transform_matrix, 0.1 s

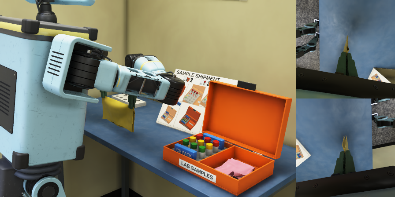R 417 23 153, 3 14 -99, -100 1 -3, 2. L 418 244 153, 2 -13 -99, 100 0 2, 2. Base. Camera -538 -1158 636, 64 72 -28, 75 -66 2
right matrix: -0.009 -0.999 0.032 0.417 -0.991 0.014 0.136 0.023 -0.136 -0.030 -0.990 0.153; gripper: 0.002
left matrix: 0.006 1.000 0.021 0.418 0.991 -0.003 -0.134 0.244 -0.134 0.022 -0.991 0.153; gripper: 0.002
base: 0.000 0.000 0.000

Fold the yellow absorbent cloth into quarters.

right matrix: -0.008 -0.999 0.044 0.400 -0.990 0.014 0.137 -0.002 -0.138 -0.042 -0.990 0.153
left matrix: 0.009 0.999 0.040 0.401 0.990 -0.003 -0.137 0.220 -0.137 0.041 -0.990 0.153
